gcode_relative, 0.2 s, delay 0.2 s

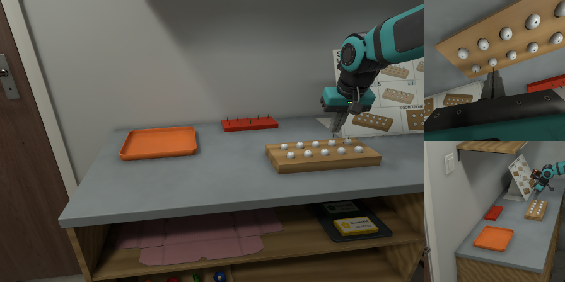R 559 -171 874, 31 -16 -94, 47 88 0, 1. Camera 107 411 1155, 82 -37 -43, -42 -91 -3

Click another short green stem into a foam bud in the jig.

G91 G1 X-0.5 Y0.7 Z-1.0 A0.0 B0.0 C0.0 S0.3
